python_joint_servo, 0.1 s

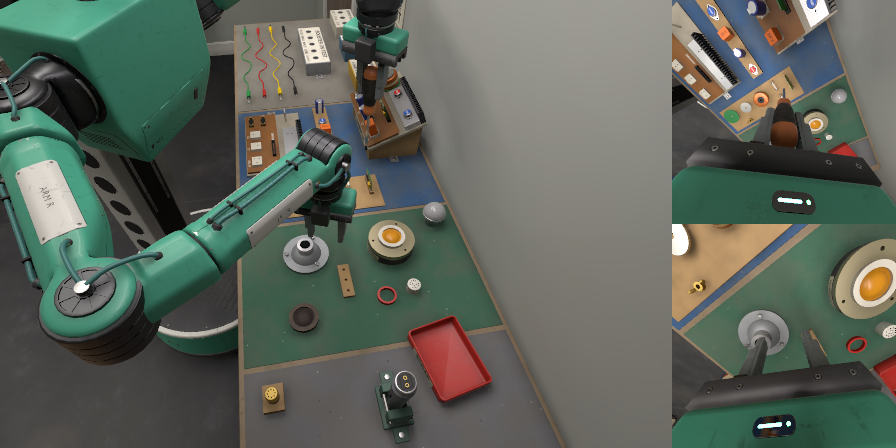R joints 86 38 -90 109 85 -89 -25, 545 -143 878, 1 -1 -100, 100 10 1, 52. L joints 121 27 -106 97 116 -86 141, 563 86 1074, 0 1 -100, 97 -24 0, 29. Torso joints 560. Base. Camera 709 -579 1497, -19 59 -78, 95 32 0
right.servo_j([1.501, 0.669, -1.569, 1.895, 1.491, -1.554, -0.440])
right.gripper.move(0.052)
left.servo_j([2.105, 0.469, -1.848, 1.696, 2.029, -1.505, 2.468])
left.gripper.move(0.029)
torso.move(0.560)
base.move(0.000, 0.000, 0.000)

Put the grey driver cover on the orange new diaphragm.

right.servo_j([1.489, 0.731, -1.569, 2.000, 1.486, -1.558, -0.398])
left.servo_j([2.105, 0.469, -1.848, 1.695, 2.029, -1.506, 2.467])
left.gripper.move(0.000)
